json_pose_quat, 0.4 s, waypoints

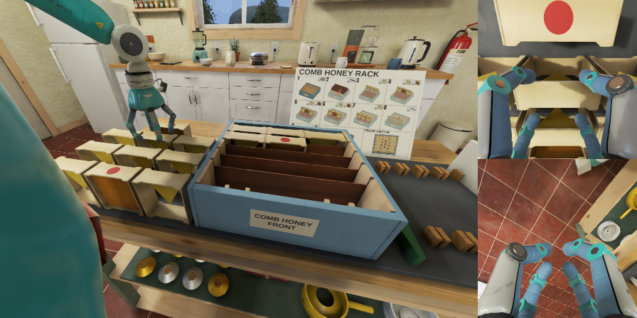R 316 -424 213, 2 -2 -100, 92 38 1, 22, tips 0 -18 123, 18 0 123, 0 18 123, -18 0 123. L 291 563 133, -1 -1 -100, 98 -19 0, 69, tips 0 41 123, 41 0 123, 0 -41 123, -41 0 123. Base. Head 46 34. Camera 137 63 359, 58 59 -56, 72 -70 0
{"right": {"position": [0.316, -0.424, 0.213], "rotation": [0.013, 0.556, 0.831, -0.003], "gripper": 0.022, "thumb": [0.000, -0.018, 0.123], "index": [0.018, 0.000, 0.123], "middle": [0.000, 0.018, 0.123], "ring": [-0.018, 0.000, 0.123]}, "left": {"position": [0.291, 0.563, 0.133], "rotation": [0.001, 0.771, 0.637, -0.005], "gripper": 0.069, "thumb": [0.000, 0.041, 0.123], "index": [0.041, 0.000, 0.123], "middle": [0.000, -0.041, 0.123], "ring": [-0.041, 0.000, 0.123]}, "base": [0.000, 0.000, 0.000], "head": [0.799, 0.599]}

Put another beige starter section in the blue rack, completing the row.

{"right": {"rotation": [0.013, 0.556, 0.831, -0.004], "index": [0.019, 0.000, 0.123], "ring": [-0.018, 0.000, 0.124]}, "left": {"position": [0.292, 0.562, 0.123], "rotation": [0.001, 0.773, 0.634, -0.005]}, "head": [0.797, 0.599]}
